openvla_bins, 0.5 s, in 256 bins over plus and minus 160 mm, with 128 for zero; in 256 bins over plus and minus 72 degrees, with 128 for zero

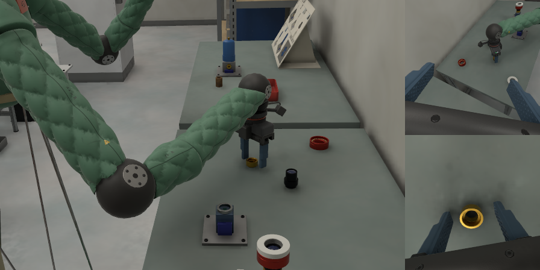R 146 68 1395, 3 91 42, 61 31 -73, 62. L -1 -497 1582, 51 73 -46, -85 51 -13, 110. Camera 672, -3 -91 -42

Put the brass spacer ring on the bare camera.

123 129 127 128 128 128 144 128 128 128 128 128 128 255
